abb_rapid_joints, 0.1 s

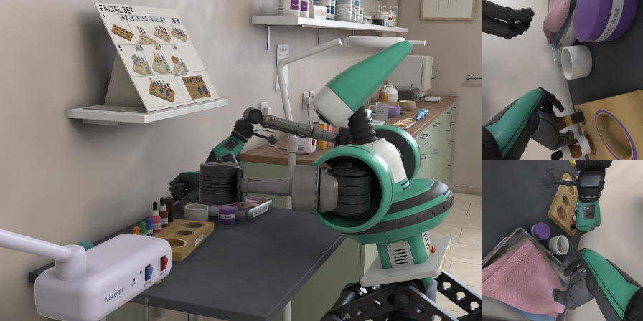R joints 104 62 -71 97 -88 72 129, 617 -261 892, 35 -28 -90, 25 95 -20, 34, tips 15 22 124, 21 72 125, 4 72 125, -13 72 122, -28 74 110. L joints 108 15 -94 91 29 -73 20, 674 -25 848, 60 52 -61, -64 76 1, 27, tips 15 -18 124, 15 -76 125, 7 -44 74, -10 -41 66, -22 -39 60. Torso joints 111. Base. Camera -240 1652 1343, 38 -91 -18, -92 -39 2
T_ROB_R: MoveAbsJ [104.0,61.9,-71.1,97.3,-87.7,72.0,129.4], vmax, fine, tool0;
T_ROB_R: g_MoveTo 34.2;
T_ROB_R: Set_thumb [14.7,22.5,124.2];
T_ROB_R: Set_index [21.1,71.7,125.3];
T_ROB_R: Set_middle [4.2,71.5,125.4];
T_ROB_R: Set_ring [-12.9,72.0,121.8];
T_ROB_R: Set_little [-27.5,74.2,109.5];
T_ROB_L: MoveAbsJ [108.0,15.4,-94.4,91.3,29.2,-72.8,19.6], vmax, fine, tool0;
T_ROB_L: g_MoveTo 27.3;
T_ROB_L: Set_thumb [14.7,-17.5,124.4];
T_ROB_L: Set_index [14.7,-76.1,125.1];
T_ROB_L: Set_middle [6.6,-43.5,74.2];
T_ROB_L: Set_ring [-9.7,-40.5,65.5];
T_ROB_L: Set_little [-21.6,-39.0,59.7];
Set_torso [111.5];
Set_base [0.0,0.0,0.0];

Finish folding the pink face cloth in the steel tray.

T_ROB_R: MoveAbsJ [103.7,61.2,-71.0,96.2,-88.3,71.0,126.3], vmax, fine, tool0;
T_ROB_R: g_MoveTo 47.7;
T_ROB_R: Set_thumb [14.7,15.6,124.2];
T_ROB_R: Set_index [21.1,78.4,125.2];
T_ROB_R: Set_middle [4.2,78.5,125.4];
T_ROB_R: Set_ring [-12.9,78.4,121.7];
T_ROB_R: Set_little [-27.5,80.5,109.4];
T_ROB_L: MoveAbsJ [108.4,15.1,-94.0,92.0,29.6,-74.0,19.6], vmax, fine, tool0;
T_ROB_L: g_MoveTo 32.3;
T_ROB_L: Set_thumb [14.8,-13.9,124.4];
T_ROB_L: Set_index [14.4,-79.4,125.0];
T_ROB_L: Set_middle [6.6,-43.5,74.3];
T_ROB_L: Set_ring [-9.7,-39.8,65.8];
T_ROB_L: Set_little [-21.0,-38.8,59.4];
Set_base [0.0,0.1,0.0];
